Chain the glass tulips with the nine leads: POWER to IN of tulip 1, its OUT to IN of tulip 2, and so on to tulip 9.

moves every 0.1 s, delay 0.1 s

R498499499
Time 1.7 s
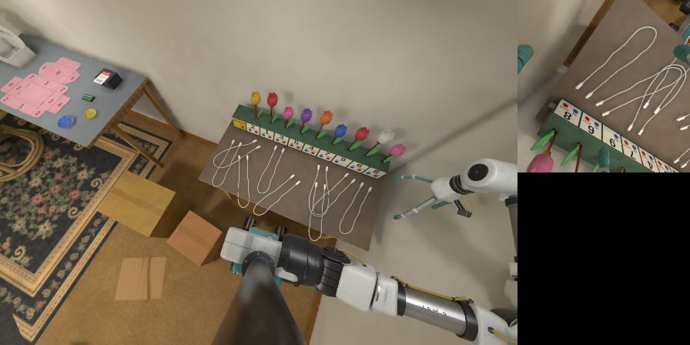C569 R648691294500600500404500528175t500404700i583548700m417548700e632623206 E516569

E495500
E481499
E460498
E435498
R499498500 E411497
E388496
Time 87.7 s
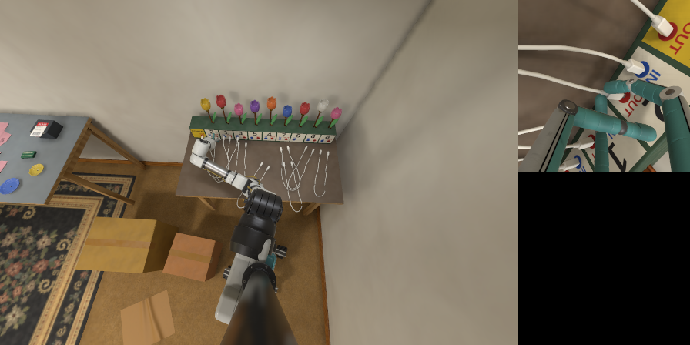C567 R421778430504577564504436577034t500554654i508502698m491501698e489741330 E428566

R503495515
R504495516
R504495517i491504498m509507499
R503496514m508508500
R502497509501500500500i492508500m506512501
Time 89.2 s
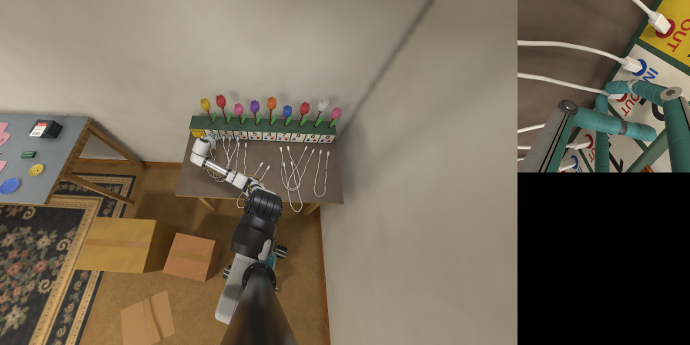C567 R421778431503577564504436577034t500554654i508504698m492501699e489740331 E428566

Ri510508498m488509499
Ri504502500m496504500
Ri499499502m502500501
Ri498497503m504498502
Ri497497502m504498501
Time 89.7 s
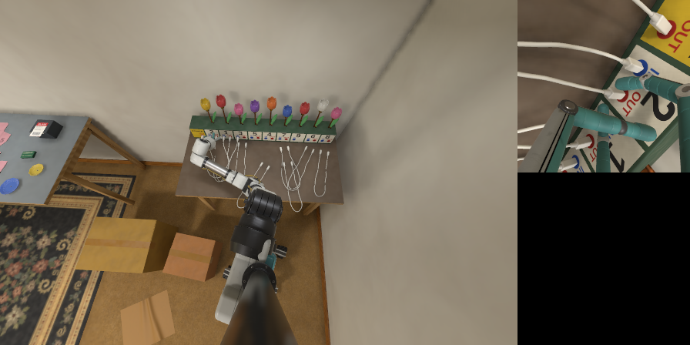C567 R421778431504577564504436577052t500554654i519512698m481510699e489740331 E428566

hold
hold
hold
R503487494
R508478490500499500500
R526476488
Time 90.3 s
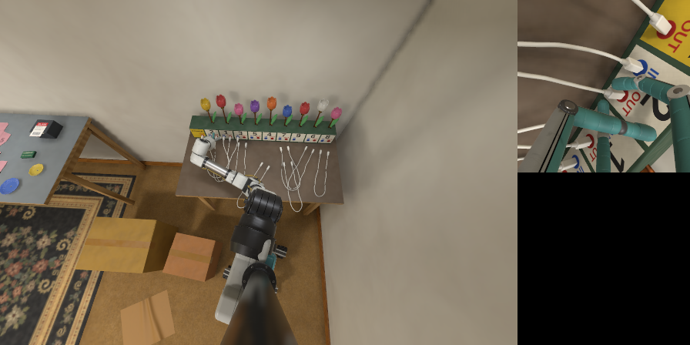C567 R421777431504577564504436577047t500554654i516509700m484508700e489740331 E428566

R545483488e540506493
R560491489e553507489
R568495490501499500500e559505486
R570497490e560504482
R570498490e559501480
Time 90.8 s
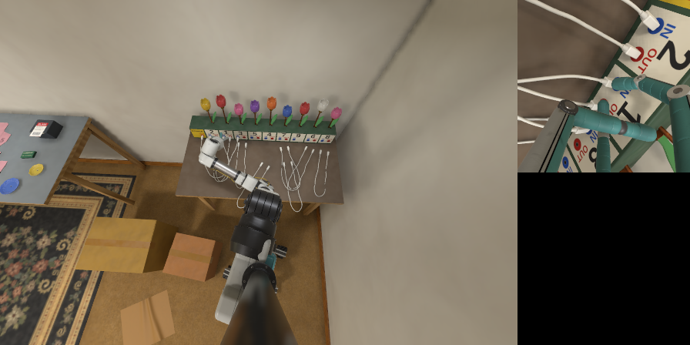C567 R438772427502577564503436577047t500554654i516509700m484508700e505743327 E428566

R570498490e558499478
R568498490e555496477
R561498491500500500500
R550498492
R532498495
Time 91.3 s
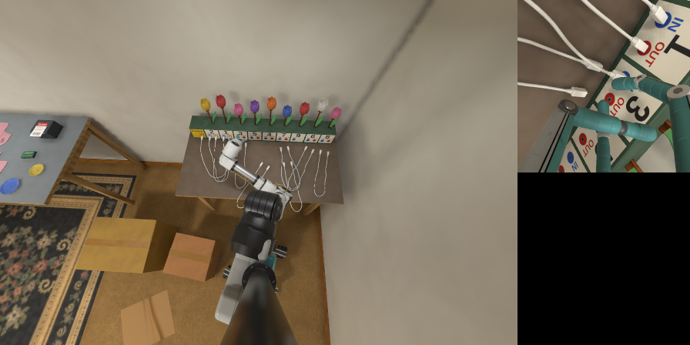C567 R465771424502577564503436577047t500554654i516509700m484508700e527743318 E428566

R517499497
R506499498
hold
hold
R500509499
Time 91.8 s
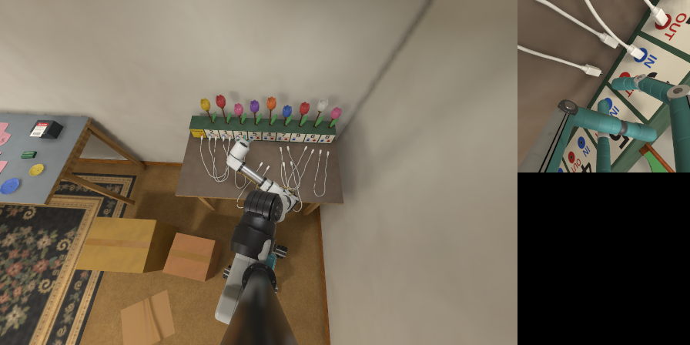C567 R473771423502577564503436577047t500554654i516509700m484508700e533742314 E428566

R500519499
R499529499500501499500
R499532499
R499531499e498503494
R500527499e500502496
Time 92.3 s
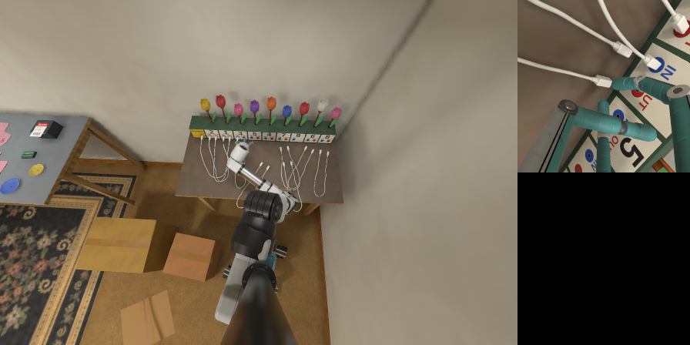C567 R473781423503577564503436577047t500554654i516509700m484508700e532743312 E428566

R501517499
hold
hold
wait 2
R500499499i492496498m508496498
hold
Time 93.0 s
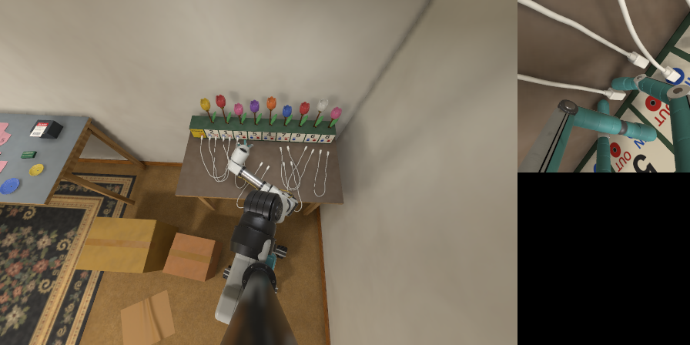C567 R473786423503577564503436577047t500554654i516509700m484508700e532743310 E428566

Ri492496498m508496498
Ri493496498m507496498
Ri492495498m507496498
Ri492495497m508496498
Ri491495496m509496497
Rm510497496
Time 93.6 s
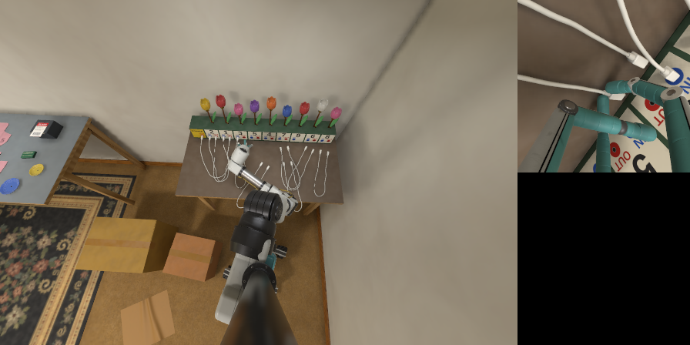C567 R473786423503577564503436576035t500554654i508504698m491504698e532743311 E428566

Ri490496496m511497496
Ri489497496m511498496
Rm511499496
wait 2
R500487497
R501474495
R505461493
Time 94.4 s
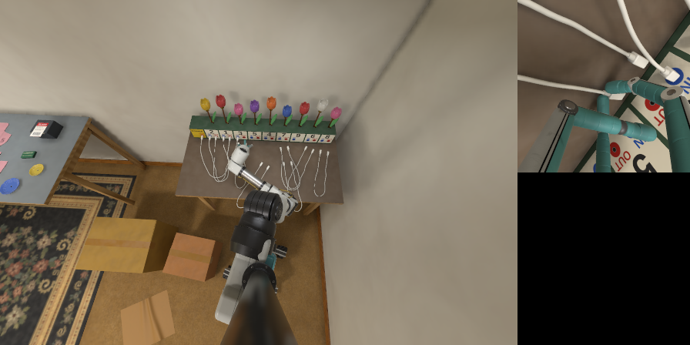C567 R473786423503577564503436577035t500554654i508503698m491504698e532743311 E428566

R513457491500501500500
R530465492e523491497
R548478493e534488488
R561490494e543485479
R567496495e543484474
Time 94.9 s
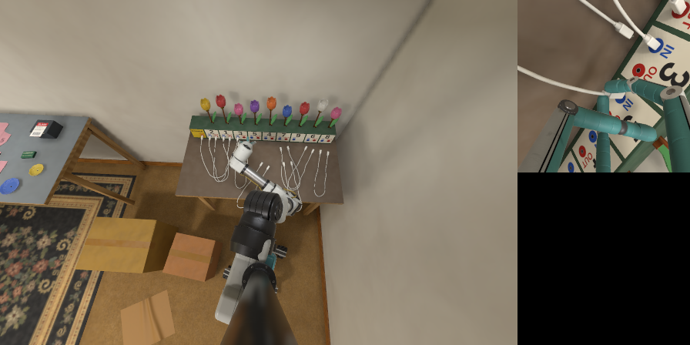C567 R478773420503577564503436577035t500554654i509503698m492504698e539741310 E428566

R565501498e539483474
R558506503e533485479
R542513510e520490490
R525519515500501500500e507496500
R511516513
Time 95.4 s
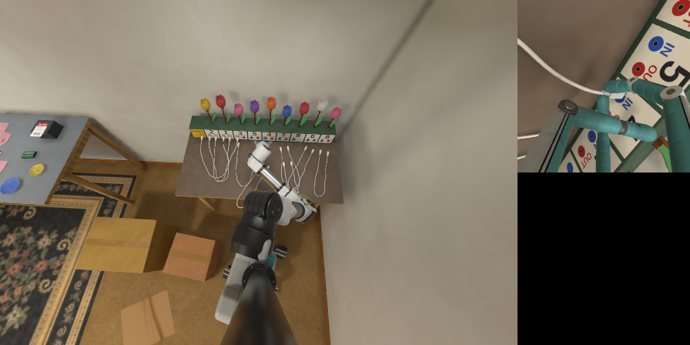C567 R504774421503577564503436577035t500554654i509503698m492504698e553735300 E428566

hold
hold
hold
hold
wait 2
R498499500
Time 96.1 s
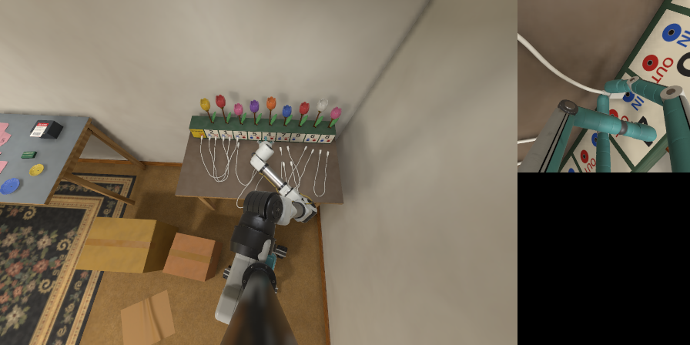C567 R507778424503577564504436577035t500554654i509503698m492504698e553735301 E428566

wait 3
R499499499
hold
hold
R500498500
R502497501
R502497502
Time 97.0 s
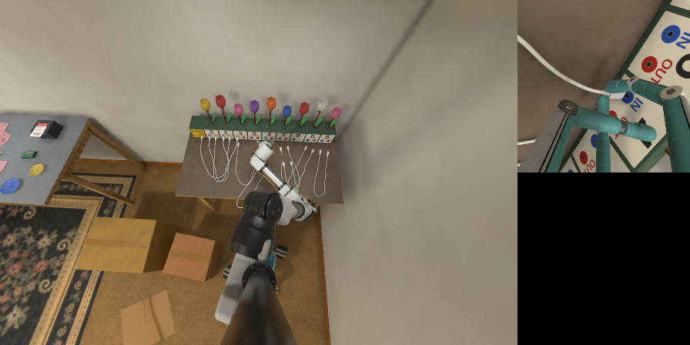C567 R507778424503577564504436577035t500554654i509503698m492504698e552735301 E428566

hold
R500499502
R500499503
R499499503
R499499503
